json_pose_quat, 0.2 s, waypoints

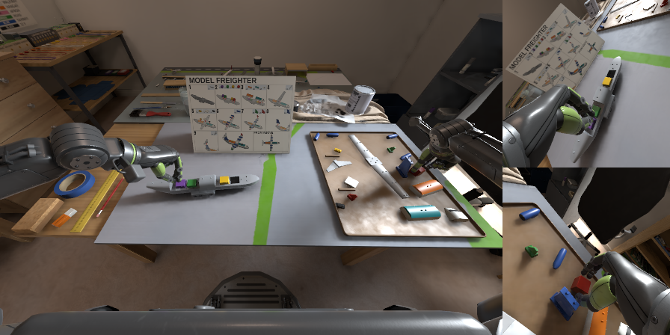R 513 -645 48, -1 0 -100, 31 -95 0, 38, tips 15 20 124, 24 72 125, 6 73 125, -10 40 66, -21 39 59. L 395 221 142, 0 -1 -100, -84 54 -1, 0, tips 15 -41 124, 24 -49 125, 6 -50 125, -10 -41 61, -21 -40 55. Base. Head 0 49. Camera 99 -1 533, 65 0 -76, 0 -100 0
{"right": {"position": [0.513, -0.645, 0.048], "rotation": [0.001, 0.987, 0.158, -0.006], "gripper": 0.038, "thumb": [0.015, 0.020, 0.124], "index": [0.024, 0.072, 0.125], "middle": [0.006, 0.073, 0.125], "ring": [-0.010, 0.040, 0.066], "little": [-0.021, 0.039, 0.059]}, "left": {"position": [0.395, 0.221, 0.142], "rotation": [0.002, 0.478, -0.878, 0.005], "gripper": 0.000, "thumb": [0.015, -0.041, 0.124], "index": [0.024, -0.049, 0.125], "middle": [0.006, -0.050, 0.125], "ring": [-0.010, -0.041, 0.061], "little": [-0.021, -0.040, 0.055]}, "base": [0.000, 0.000, 0.000], "head": [-0.001, 0.860]}

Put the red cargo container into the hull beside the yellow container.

{"right": {"position": [0.513, -0.645, 0.047], "middle": [0.006, 0.074, 0.125], "ring": [-0.010, 0.041, 0.065]}, "left": {"rotation": [0.001, 0.478, -0.878, 0.005], "thumb": [0.015, -0.044, 0.123], "index": [0.023, -0.047, 0.124], "middle": [0.006, -0.048, 0.124], "ring": [-0.010, -0.042, 0.061]}}
